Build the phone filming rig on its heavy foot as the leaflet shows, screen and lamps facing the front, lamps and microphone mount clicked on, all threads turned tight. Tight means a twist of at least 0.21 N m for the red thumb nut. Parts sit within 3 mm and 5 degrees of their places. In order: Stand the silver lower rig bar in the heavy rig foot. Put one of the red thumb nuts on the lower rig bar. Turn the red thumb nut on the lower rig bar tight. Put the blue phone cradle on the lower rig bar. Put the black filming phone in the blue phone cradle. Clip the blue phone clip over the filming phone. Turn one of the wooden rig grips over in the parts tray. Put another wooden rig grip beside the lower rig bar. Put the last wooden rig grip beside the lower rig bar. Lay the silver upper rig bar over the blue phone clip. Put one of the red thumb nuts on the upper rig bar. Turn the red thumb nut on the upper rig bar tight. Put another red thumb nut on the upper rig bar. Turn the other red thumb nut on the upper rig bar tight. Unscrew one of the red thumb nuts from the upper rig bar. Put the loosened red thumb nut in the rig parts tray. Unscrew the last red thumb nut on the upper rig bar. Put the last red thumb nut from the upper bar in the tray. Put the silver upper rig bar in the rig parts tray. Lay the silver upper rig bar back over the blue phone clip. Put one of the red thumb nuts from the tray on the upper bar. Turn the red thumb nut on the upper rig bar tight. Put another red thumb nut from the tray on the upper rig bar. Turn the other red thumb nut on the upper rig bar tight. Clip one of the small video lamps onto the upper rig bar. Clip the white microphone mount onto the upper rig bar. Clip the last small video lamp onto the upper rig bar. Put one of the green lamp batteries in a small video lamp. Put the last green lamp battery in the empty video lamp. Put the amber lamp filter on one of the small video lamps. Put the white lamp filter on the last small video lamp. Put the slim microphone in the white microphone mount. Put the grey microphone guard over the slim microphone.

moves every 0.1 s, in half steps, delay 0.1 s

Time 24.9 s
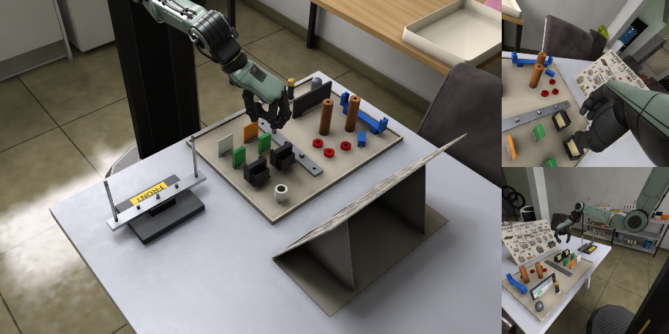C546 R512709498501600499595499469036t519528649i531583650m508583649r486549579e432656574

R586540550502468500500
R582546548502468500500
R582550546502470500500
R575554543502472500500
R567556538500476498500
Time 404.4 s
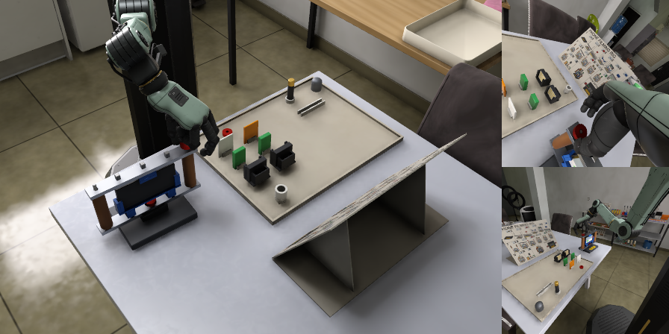C546 R467705472500600500591500459056t515516649i531591650m508591649r487549579e425673560

R527502506t504504500
R528500496t503506500
R524500484t501507500
R518500475t500509500
R509498468t497510499
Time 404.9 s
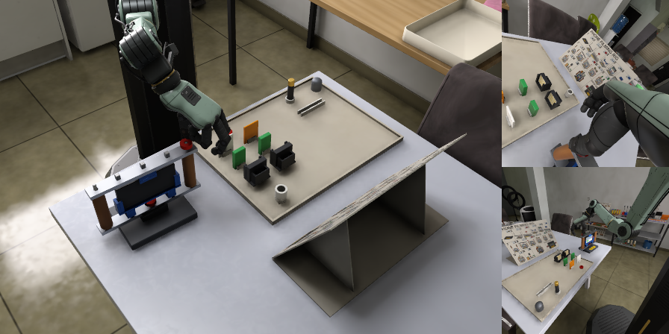C546 R474706472499600500591501459055t524516649i531591650m508591649r487549579e427673561

R495498466t493509499
R483500466t490508499
R472500474
R466500487t487495500
R466502503t489490501
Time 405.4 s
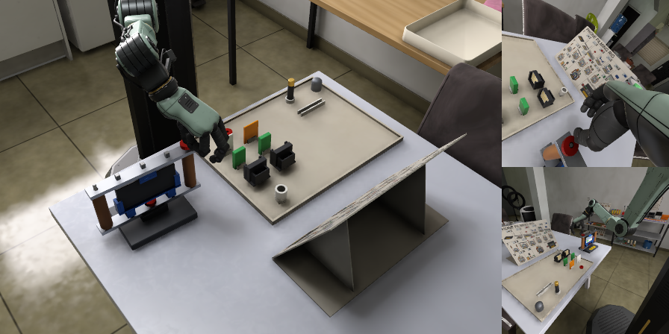C546 R472705466500600500591500459038t522534647i531591650m508591649r487549579e427671555

R470502517t493487501
R480502525t499487502
R490502530t503489501
R490500528t506493501
R479500521t506497501
